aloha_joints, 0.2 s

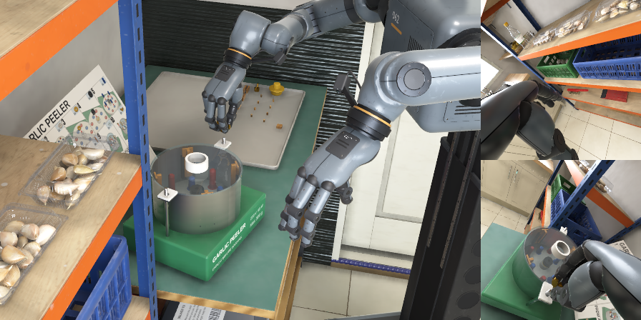R joints 25 57 -36 134 50 -69 23, 486 -98 235, 1 1 -100, 73 68 1, 6, tips 17 33 123, 24 55 124, 6 57 125, -14 43 57. L joints 65 134 -65 123 -88 55 -134, 428 431 384, -1 -1 -100, -87 -50 1, 96, tips 17 13 122, 29 -106 123, 6 -107 125, -18 -107 121. Torso joints 741. Base. Camera 690 1153 958, -16 -83 -54, -98 17 3
[1.131, 2.340, -1.136, 2.143, -1.530, 0.967, -2.346, 1.00, 0.017, 0.013, 0.122, 0.029, -0.106, 0.123, 0.006, -0.107, 0.125, -0.018, -0.107, 0.121, 0.443, 0.999, -0.629, 2.341, 0.869, -1.198, 0.397, 0.07, 0.017, 0.033, 0.123, 0.024, 0.055, 0.124, 0.006, 0.057, 0.125, -0.014, 0.043, 0.057, 0.741, 0.000, 0.000, 0.000]

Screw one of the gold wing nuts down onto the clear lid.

[1.131, 2.340, -1.137, 2.143, -1.530, 0.966, -2.346, 1.00, 0.017, 0.013, 0.122, 0.029, -0.106, 0.123, 0.006, -0.107, 0.125, -0.018, -0.107, 0.121, 0.399, 0.995, -0.641, 2.343, 0.812, -1.145, 0.392, 0.00, 0.018, 0.050, 0.118, 0.024, 0.048, 0.122, 0.006, 0.046, 0.120, -0.013, 0.043, 0.057, 0.741, 0.000, 0.000, 0.000]
